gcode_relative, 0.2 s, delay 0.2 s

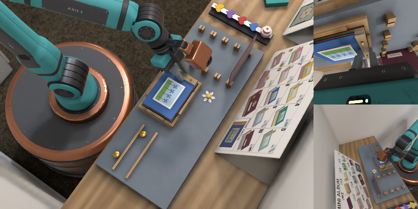R 520 -44 88, 46 -21 -86, 41 91 0, 19. Base. Camera 584 -568 1140, -11 36 -93, 98 17 -5

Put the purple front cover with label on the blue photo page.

G91 G1 X0.0 Y-0.5 Z-0.1 A0.0 B0.0 C0.0 S33.8
